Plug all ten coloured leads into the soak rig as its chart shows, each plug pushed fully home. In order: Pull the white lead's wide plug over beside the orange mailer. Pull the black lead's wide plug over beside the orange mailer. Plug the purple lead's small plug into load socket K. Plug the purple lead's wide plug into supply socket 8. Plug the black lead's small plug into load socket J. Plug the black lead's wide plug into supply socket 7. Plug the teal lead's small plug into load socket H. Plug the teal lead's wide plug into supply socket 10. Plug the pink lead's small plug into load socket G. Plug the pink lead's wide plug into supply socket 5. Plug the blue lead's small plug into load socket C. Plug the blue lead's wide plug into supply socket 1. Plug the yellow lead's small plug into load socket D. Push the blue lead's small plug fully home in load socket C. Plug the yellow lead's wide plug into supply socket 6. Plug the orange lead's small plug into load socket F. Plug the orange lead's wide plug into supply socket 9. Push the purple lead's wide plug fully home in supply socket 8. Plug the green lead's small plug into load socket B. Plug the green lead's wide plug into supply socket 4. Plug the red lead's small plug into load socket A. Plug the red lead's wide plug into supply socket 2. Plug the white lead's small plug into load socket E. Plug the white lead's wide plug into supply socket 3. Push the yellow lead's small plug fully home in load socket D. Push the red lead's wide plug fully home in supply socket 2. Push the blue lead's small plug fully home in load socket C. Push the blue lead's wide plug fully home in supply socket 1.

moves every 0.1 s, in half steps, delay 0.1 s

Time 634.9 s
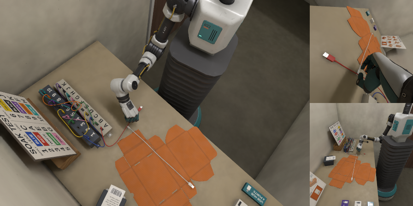C566 R496795355485596476576495436004t518534606i518561607m506543574r490540566l479539560e528754444

R535492532533490477500
R535488532535490478500
R533486536535490478500
R528486536534490480500
R523496537535490482500
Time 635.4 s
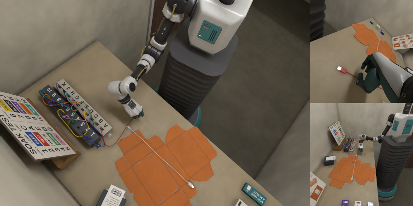C566 R505793364505600502581497441004t518534606i518561607m506543574r490540566l479539560e526753439

R520510535534490484500
R514532525524492490500
R507546513
R503536504503498499500
R502516501
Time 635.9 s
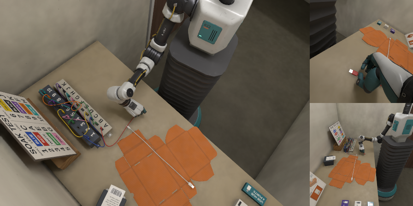C566 R508799370513597521584501446004t518534606i518561607m506543574r490540566l479539560e525752434

hold
hold
R501506498
R500514496498502499500
R500518496
R500518496
